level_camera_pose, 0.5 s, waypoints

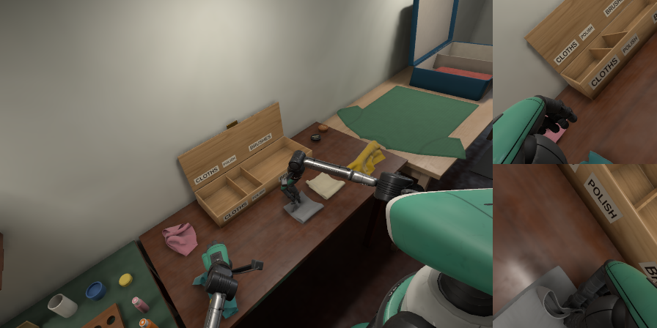R 90 862 719, 39 88 -27, -73 47 50, 0, tips 14 40 125, 22 52 126, 4 51 125, -13 49 122, -29 80 112. L -188 764 409, -8 97 24, 32 25 -91, 80, tips 15 1 124, 21 -94 125, 3 -94 125, -13 -95 122, -28 -96 107. Base. Camera 1692, -10 65 75, 99 15 0
R523715430539588473427547550000t500500500i500500500m500500500r500500500l500500500 L453691352492597524532525409080t500500500i500500500m500500500r500500500l500500500 B500500500

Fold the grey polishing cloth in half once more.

R521716431528592471436540566012t501495499i499508498m500507499r500510500l501481497
